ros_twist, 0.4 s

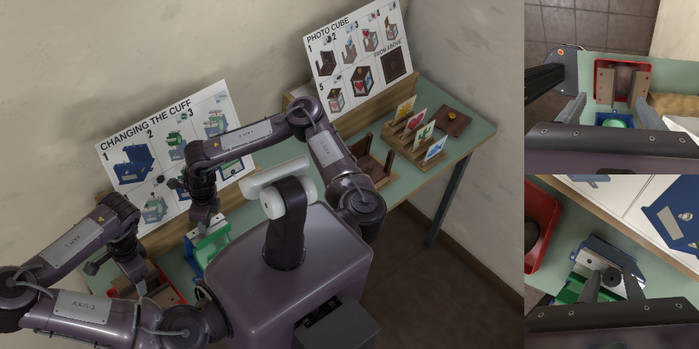R 488 -77 140, 0 0 -100, 64 -77 0, 36. L 377 198 262, 0 0 -100, 100 5 0, 80. Base. Camera -400 411 1572, 50 -39 -77, -59 -80 2

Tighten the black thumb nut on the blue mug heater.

right_twist: {linear: {x: 0.001, y: 0.001, z: 0.001}, angular: {x: 0.00, y: 0.01, z: 2.10}}
right_gripper: {position: 0.036}
left_twist: {linear: {x: 0.000, y: 0.000, z: 0.000}, angular: {x: 0.00, y: 0.00, z: 0.00}}
left_gripper: {position: 0.080}
cmd_vel: {linear: {x: 0.000, y: 0.000}, angular: {z: 0.000}}
